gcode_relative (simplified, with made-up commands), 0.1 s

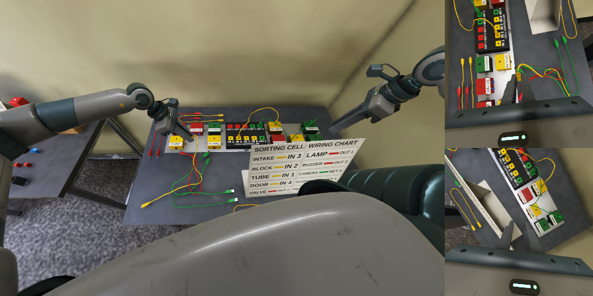R 318 -537 1095, 21 14 -97, 55 -84 0, 28. L 534 -15 976, -14 -43 -89, -96 29 1, 13. Base. Head -19 58. Camera 119 -24 1523, 49 -17 -85, -33 -95 0

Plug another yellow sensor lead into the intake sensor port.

T2 G91 G1 X8.6 Y-19.3 Z-5.4 A-3.8 B1.1 C-0.3 S0.0
